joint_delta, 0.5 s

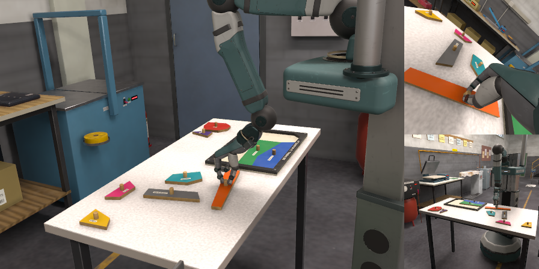R joints -24 73 130 -61 10, 367 159 829, -3 10 -99, 96 27 0, 2, tips 15 34 124, 16 57 125, 6 44 72. Torso joints 830. Base. Camera -429 985 1369, 70 -64 -32, -69 -72 -5

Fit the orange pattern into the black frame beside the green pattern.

R502468525507501498t501509497i501490497m500500495
